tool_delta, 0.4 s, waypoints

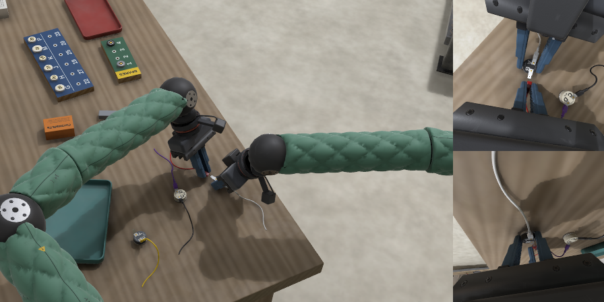R 85 1328 1070, -43 85 32, -60 0 -80, 28. L 41 1324 1094, 33 91 -24, -59 0 -81, 9. Camera 1347, 5 75 66, 100 -7 0

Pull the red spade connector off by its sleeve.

R500500502500500500520 L500500497499500502491
